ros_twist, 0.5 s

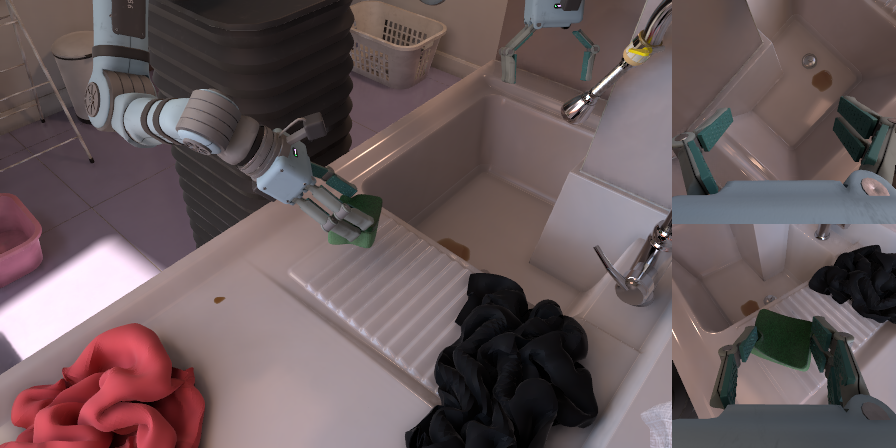R 479 -214 952, 46 58 -67, 78 -62 0, 68. L 540 224 992, 31 -29 -91, -73 -68 -3, 120. Camera 857 -641 1457, -50 53 -69, 73 69 0

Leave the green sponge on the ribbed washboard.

right_twist: {linear: {x: -0.075, y: -0.193, z: -0.048}, angular: {x: 0.00, y: 0.00, z: -0.17}}
right_gripper: {position: 0.067}
left_twist: {linear: {x: 0.000, y: 0.000, z: 0.000}, angular: {x: 0.00, y: 0.00, z: 0.00}}
left_gripper: {position: 0.120}
